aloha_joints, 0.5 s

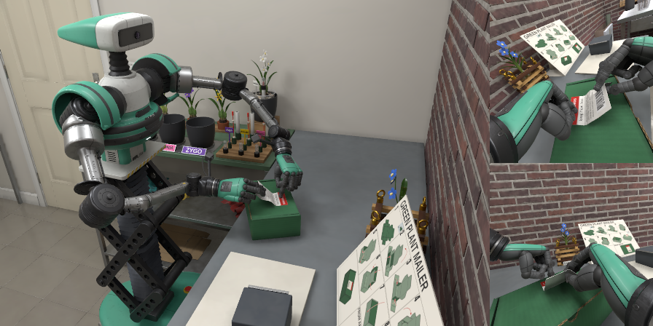R joints 46 42 -85 112 -43 -66 145, 510 -32 974, 71 52 -48, 70 -48 53, 0, tips 14 40 124, 23 50 125, 6 51 124, -10 43 56, -22 42 50. L joints 81 36 -99 79 117 -26 -19, 564 21 942, -7 -36 -93, -71 67 -21, 0, tips 21 -44 80, 18 -47 124, 6 -43 74, -10 -41 66, -22 -39 60. Torso joints 330. Base. Camera 869 -1102 1650, -32 83 -45, 94 34 -4
[1.420, 0.624, -1.736, 1.370, 2.039, -0.447, -0.328, 0.00, 0.021, -0.044, 0.080, 0.018, -0.047, 0.124, 0.006, -0.043, 0.074, -0.010, -0.041, 0.066, -0.022, -0.039, 0.060, 0.805, 0.729, -1.491, 1.962, -0.758, -1.149, 2.533, 0.00, 0.014, 0.040, 0.124, 0.023, 0.050, 0.125, 0.006, 0.051, 0.124, -0.010, 0.043, 0.056, -0.022, 0.042, 0.050, 0.330, 0.000, 0.000, 0.000]

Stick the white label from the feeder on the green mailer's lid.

[1.411, 0.619, -1.732, 1.357, 2.059, -0.454, -0.358, 0.00, 0.021, -0.045, 0.081, 0.017, -0.048, 0.125, 0.006, -0.043, 0.074, -0.010, -0.041, 0.066, -0.022, -0.038, 0.061, 0.806, 0.730, -1.490, 1.963, -0.756, -1.148, 2.532, 0.00, 0.017, 0.049, 0.121, 0.021, 0.044, 0.123, 0.006, 0.047, 0.123, -0.010, 0.043, 0.056, -0.021, 0.042, 0.050, 0.330, 0.000, 0.000, 0.000]
